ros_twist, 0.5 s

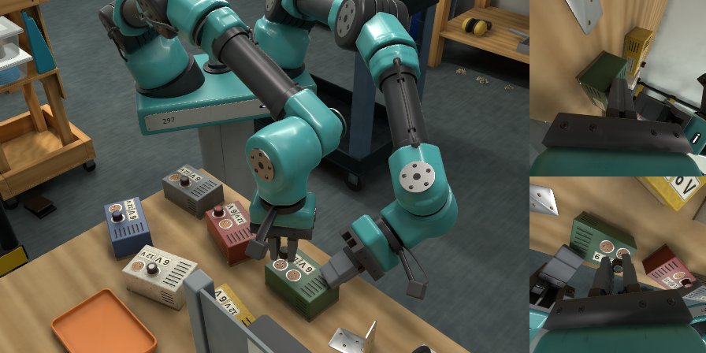R 787 -11 899, 0 0 -100, -41 -91 0, 17. L 831 56 863, 12 -87 -47, 6 -47 88, 0. Camera 1396 -152 1534, -78 15 -61, 22 98 -4

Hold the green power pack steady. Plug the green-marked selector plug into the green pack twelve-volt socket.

right_twist: {linear: {x: -0.022, y: -0.011, z: -0.014}, angular: {x: 0.01, y: 0.00, z: 1.14}}
right_gripper: {position: 0.000}
left_twist: {linear: {x: 0.000, y: 0.000, z: 0.000}, angular: {x: 0.00, y: 0.00, z: 0.00}}
left_gripper: {position: 0.000}
